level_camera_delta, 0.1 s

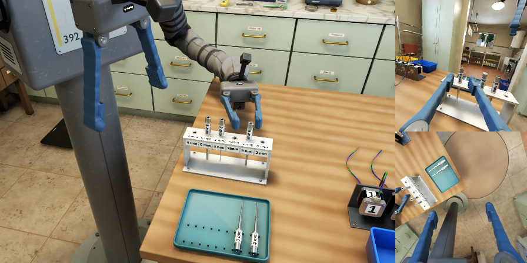R -105 263 429, 0 100 0, -55 0 -83, 124. L 116 464 655, 4 1 -100, -100 1 -4, 38. Camera 590, 0 60 80, 100 1 0

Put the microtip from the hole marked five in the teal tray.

R500500500 L500503498499498501500
